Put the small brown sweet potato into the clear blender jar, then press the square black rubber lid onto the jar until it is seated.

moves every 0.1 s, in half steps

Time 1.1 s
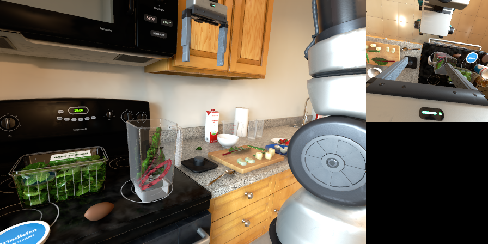C510 R516482400500600500416500446128e549433322

R500500500500500500493
R490510492500504500500
R476526479500512500489
R454546461500522500500
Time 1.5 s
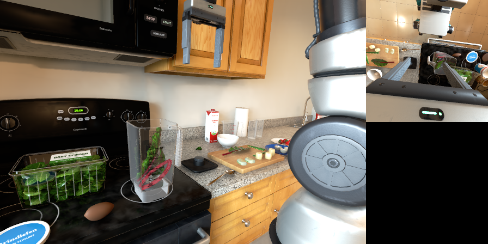C510 R513485398500600500414500449110e549433321

R439564445500532500488
R427576435500538500500
R421584428499540502488
R417584427499540502500
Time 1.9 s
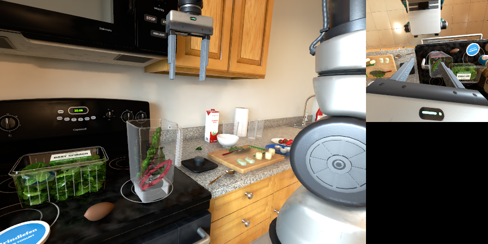C510 R501498388500600500405500469086e551432316

R415582426499540502488
R415582428499540502500
R414582430499540502496
R415586433499540502500
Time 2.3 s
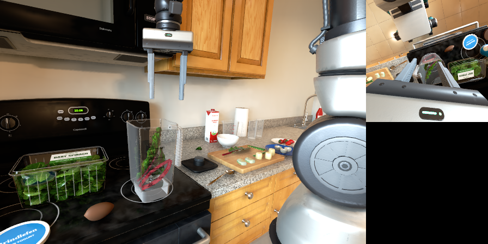C510 R487512376500600500400500492070e550432315

R413588438499540502500
R413594445499540502500
R415598452499540502500
R418604461499540502500
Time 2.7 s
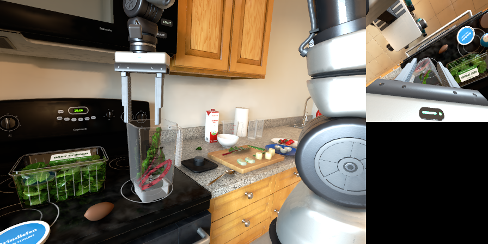C510 R472528367500600500401500515070e543433318

R421608473500540500500
R423612484500540500500
R425616491500540500500
R427616498500542500500
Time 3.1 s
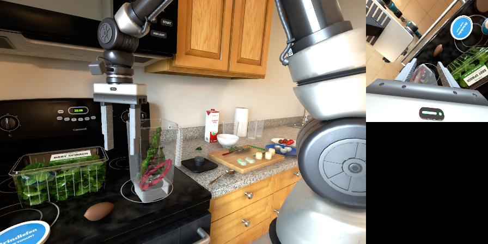C510 R459547364500600500408500538070e530437324

R425616502500544500500
R427614504501544503500
R431612504501540503500
R447600501501532503500
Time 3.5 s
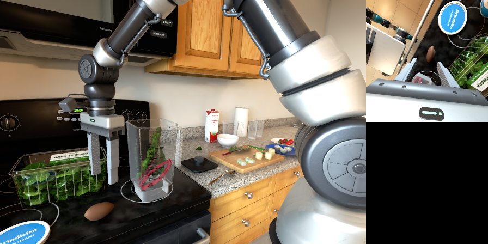C510 R447567364500600500420500560070e513446329

R463580502499522502500
R481554500
hold
hold
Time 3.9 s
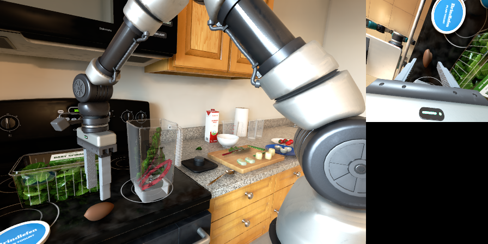C510 R443575364500600499424500565070e506452332

R500502500502500501500
R500500500
hold
hold
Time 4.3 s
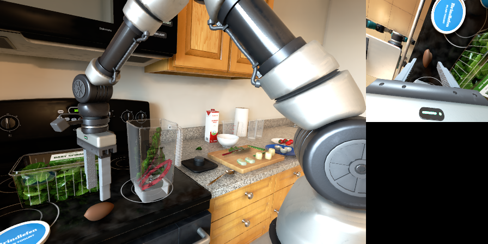C510 R443576364500600500424500565070e505451331

R498524499
R496552499
R497576497
R499582497
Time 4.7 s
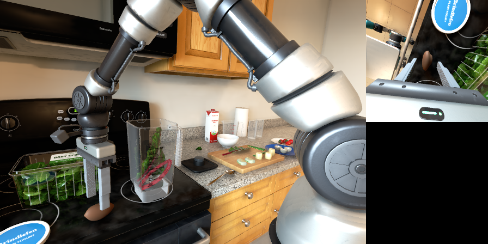C510 R443584364500600500424500565070e502454333

R501570498
R500554500
R500530500
R500514500
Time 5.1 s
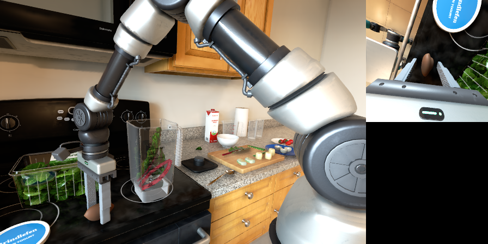C510 R443593364500600500424500565070e498459335

hold
hold
hold
R500500500500500500460
R500500500500500500460
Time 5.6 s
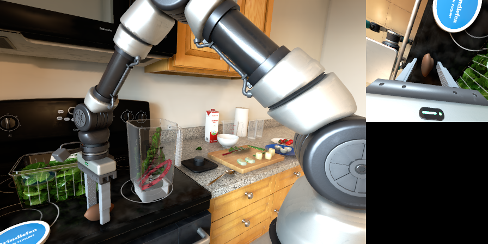C510 R443593364500600500424500565056e498459335

R500500500500500500460
R500500500500500500460
R500500500500500500490
R500500500500500500490
R500488500500502500490
R501464503500504500500
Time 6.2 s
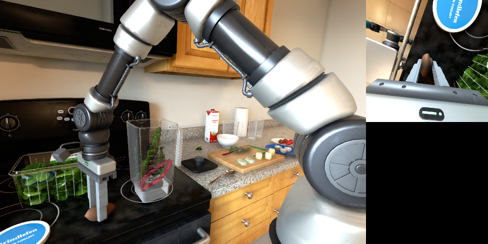C510 R443593364500600500424500566036e498459335

R502432505500512500500
R505404510500522500500
R507386515499534502500
R509376518499540502500
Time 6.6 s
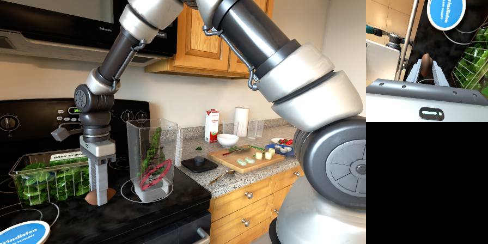C510 R443579365499600500432499573036e504453331

R511372518499542502500
R511370518500542500500
R511370518500544500500
R511370518500544500500
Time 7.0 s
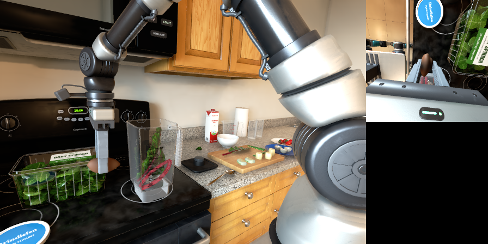C510 R445557369498600501453499588036e513445327

R514370520499546502500
R517370523499546502500
R526380528499544502500
R536394536499542502500
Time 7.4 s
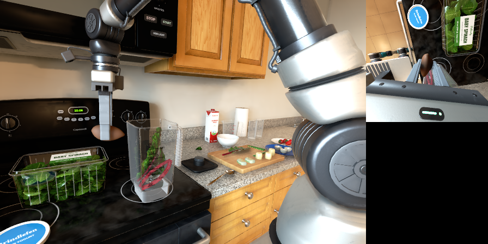C510 R448535372497600501478499598036e520441324

R552418545499538502500
R571438558499538502500
R585462567500538500500
R594482572500536500500
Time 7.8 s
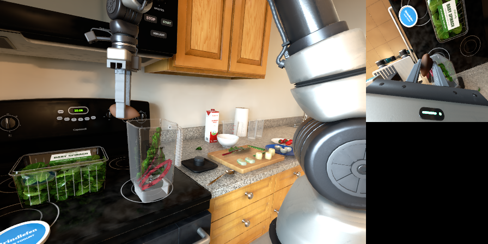C510 R459523381496600501501499600036e527438324

R587496566500532500500
R571506552500524500500
R545506535500516500500
R524506517
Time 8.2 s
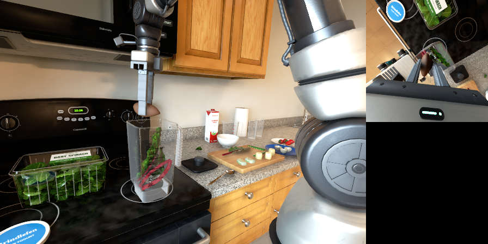C510 R472523391496600501517499599036e532437325

R508502507500504500500
R502500501
hold
hold
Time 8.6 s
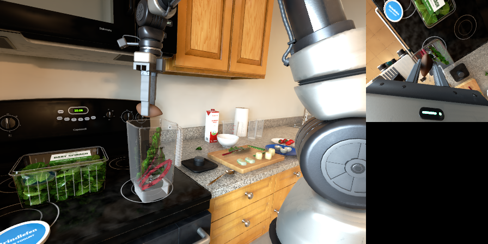C510 R473523391496600502518499598036e532437325

R500524500
R499550502
R499582502
R499598502
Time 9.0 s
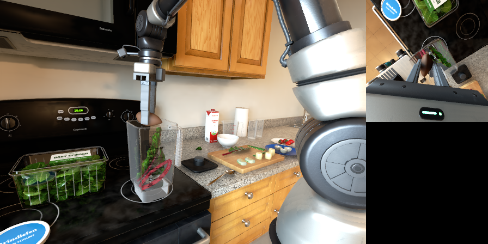C510 R473532392496600501518499598036e530437326

R500606500
R500606500
R500594500
R501578498
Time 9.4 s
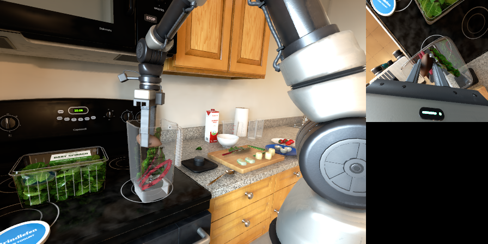C510 R472550392496600501518499598036e525440329

R501558498
R500542500500500500511
R500524500
hold
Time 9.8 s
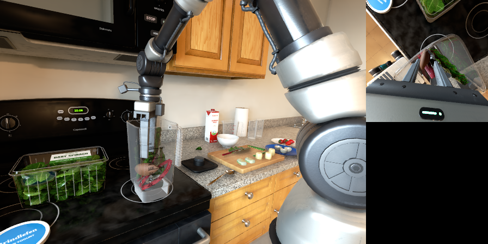C510 R473557392496600501518499598047e522442331

hold
R500500500
hold
hold
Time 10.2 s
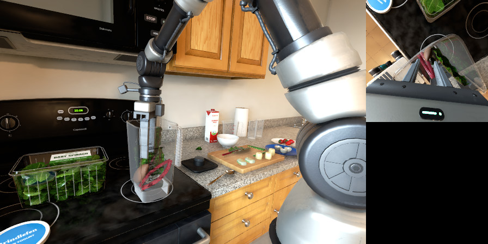C510 R472557392496600501518499598047e522442331

R500474500
R500444500
R500404500
R503382499
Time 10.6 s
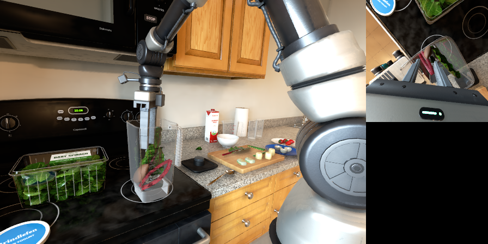C510 R472547392496600502518499598047e525440329

R502370501
R505372504500500500504
R515394512
R531420521500500500511
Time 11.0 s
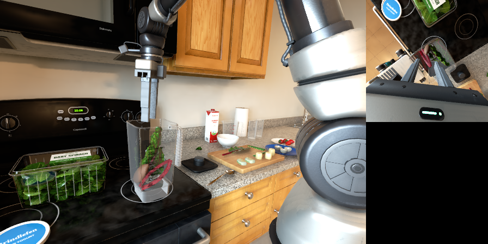C510 R474526393496600502518499598060e531437325

R560450533
R586472544501498498511
R609492552
R620504556501498498504
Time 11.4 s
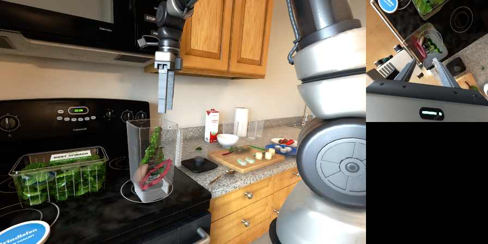C510 R488521400496600502517499598076e537436325

R624516564
R619524571501498498500
R605538583501500496500
R586552593
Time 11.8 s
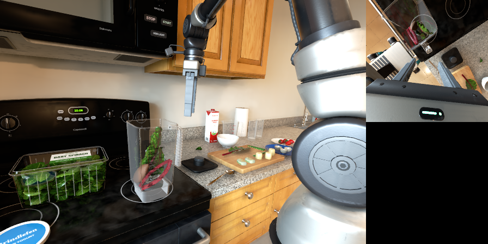C510 R508526412497600502517498599076e539436328

R563568600
R545582604499500497500
R528592603
R520598602499502497500
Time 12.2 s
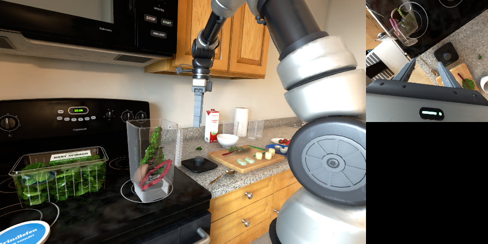C510 R516540429498600501517499599076e532443343

R517598599
R519598599501502498500
R522596601
R524594601
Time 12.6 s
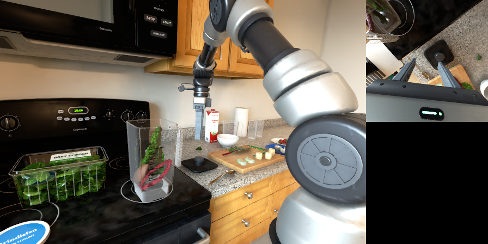C510 R519556446500600500518500598076e527455361

R523592599500500500500
R520590589
R513580566
R508564539
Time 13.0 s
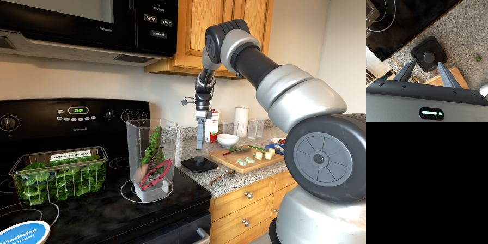C510 R523571460500600499518501598076e527471376

R502540518
hold
hold
hold
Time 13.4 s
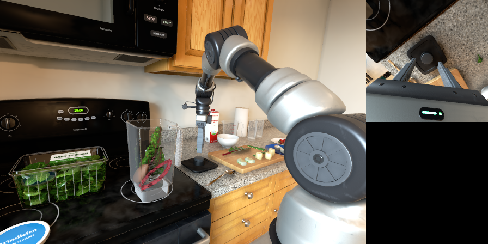C510 R523575462500600500518500598076e527474379

hold
hold
R497526501
R497552501
R497576501
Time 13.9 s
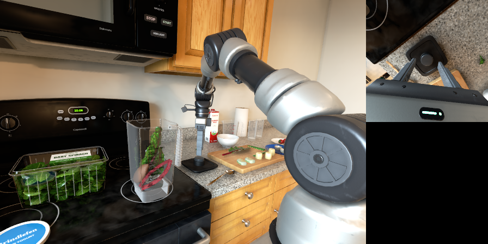C510 R523580462500600500518500598076e527475380

R499582502
R502570501
R502556501
R500532500
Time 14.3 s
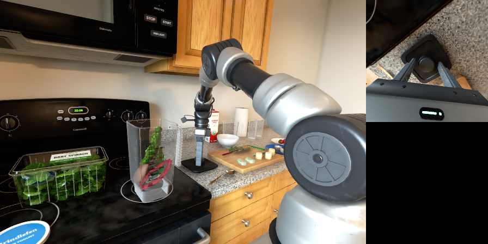C510 R523591462500600500518500598076e526481383

hold
hold
hold
hold
R500502500500502500460
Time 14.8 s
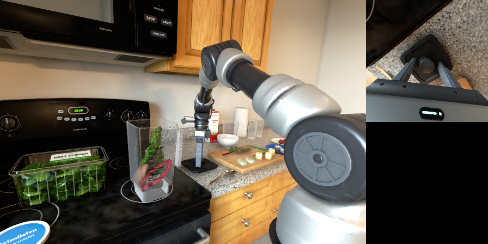C510 R523592462500600500518500598076e526482383

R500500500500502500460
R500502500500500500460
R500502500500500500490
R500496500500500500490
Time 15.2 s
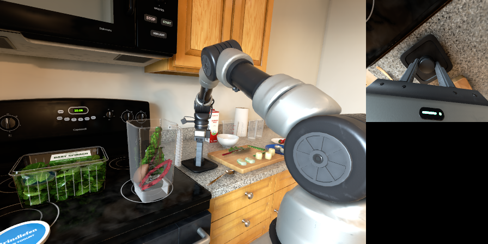C510 R523592462500600500518500598055e526482383

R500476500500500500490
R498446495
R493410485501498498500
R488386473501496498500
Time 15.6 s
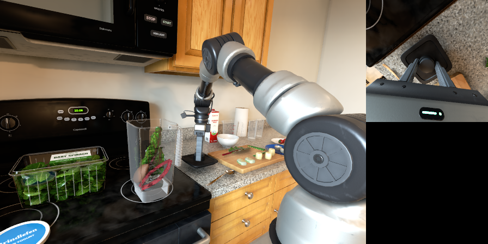C510 R522582461500600500518500598056e526478381

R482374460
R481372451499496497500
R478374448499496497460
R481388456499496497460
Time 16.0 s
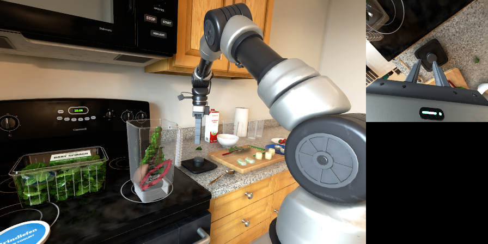C510 R518561453501600501515499599028e525464370

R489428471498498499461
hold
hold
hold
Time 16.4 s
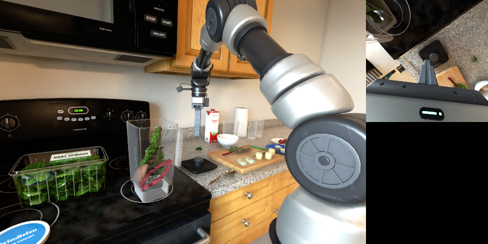C510 R517554450501600500515500599000e526460366

R504520508500500500540
R509542518500502500540
R513570530499504502540
R516586539499504502540
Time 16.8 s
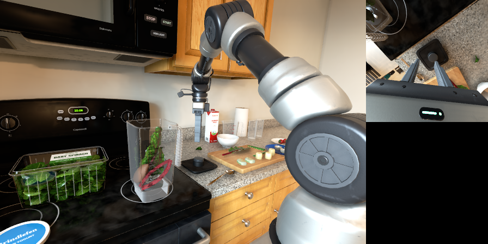C510 R519562453501600500516500599061e526463369

R515594541501504503526
R516594539
R511590529502504501500
R509588518
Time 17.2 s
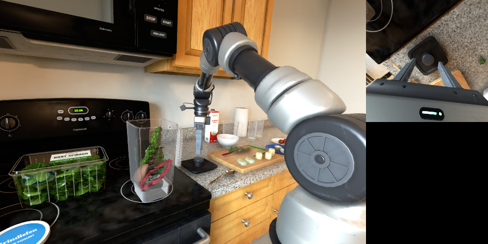C510 R522578459500600500518500598076e526473377

R503582510
R501574504
R501558503
R502544501
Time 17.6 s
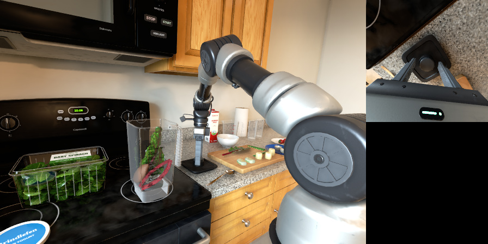C510 R522590460500600500519500598076e525479381

R500526500
hold
hold
hold
R500500500500500500460
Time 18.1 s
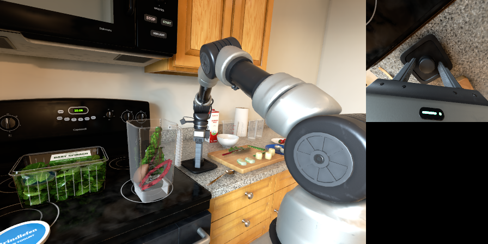C510 R522592460500600500519500598076e525480382

R500500500500500500460
R500500500500500500460
R500502500500500500460
R500500500500500500490
R500500500500500500490
R500488500500500500490
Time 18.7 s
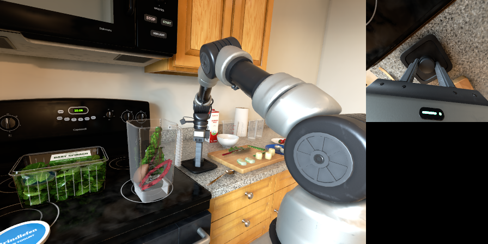C510 R522592460500600500518500598055e525480382

R499464497500498500500
R495430490502496501500
R488398479502490501500
R483380469502486501500
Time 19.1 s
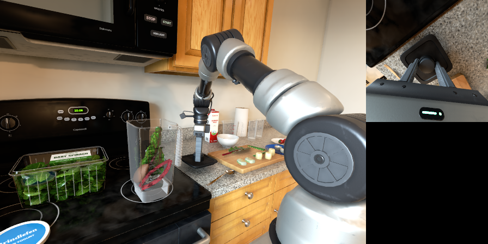C510 R521583459500600501516499599055e525474378

R478372461502484501500
R475372455502484501500
R476372454500486500500
R478370454500488500500
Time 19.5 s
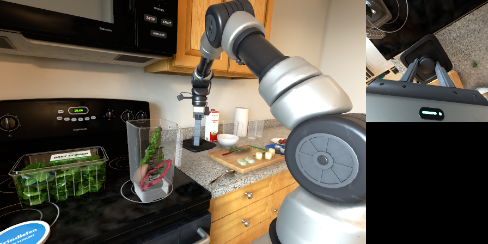C510 R517561452499600503507497600055e526461367

R480370455498492499500
R478372454
R475374451496500501500
R464382445496504501500
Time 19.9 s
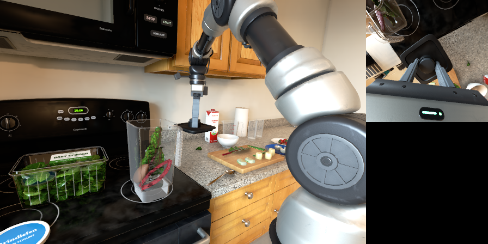C510 R513539444499600502504498600055e528452357

R454390436496506501500
R439408426496510499500
R426428415496514499500
R417454410496516499500
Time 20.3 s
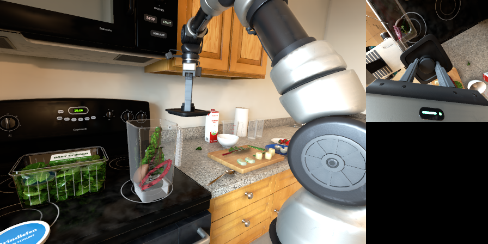C510 R504522432500600500509500600055e528446348

R414476407498516499500
R421492416500514500500
R437498430
R459498452500506500500
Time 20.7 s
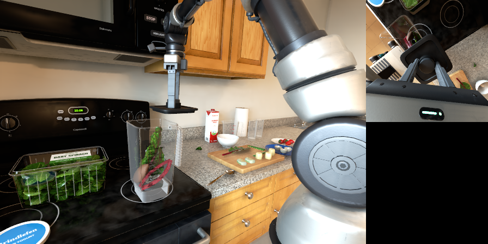C510 R490520418500600500517500598055e527442338

R479498476
hold
R498500499
hold
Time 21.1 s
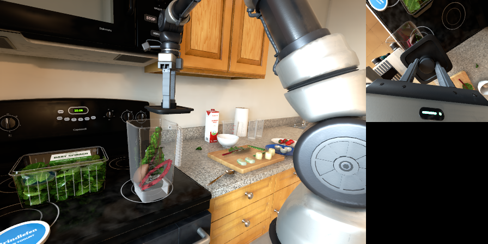C510 R487519415500600500519500598055e527442336

hold
R484500478
R467500455
R448500429
R441504420
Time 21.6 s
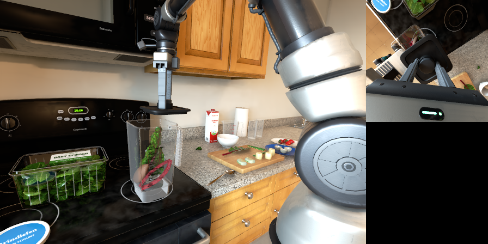C510 R483520409500600500519500598055e527441333

R444512428
R458522443
R476534466
R489540483
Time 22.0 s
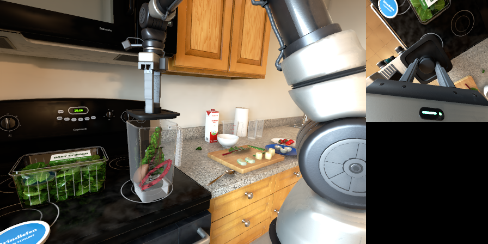C510 R475523399500600500518500598055e527439329

R496540494
R499532497
R500520500
hold
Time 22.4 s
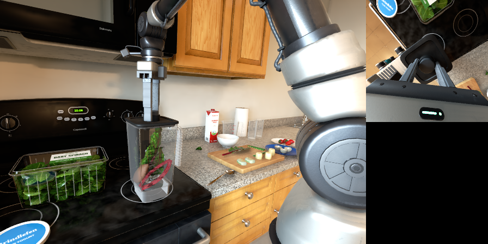C510 R475529398500600500519500598055e526440329

hold
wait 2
R500508500
R500514500
R500522500
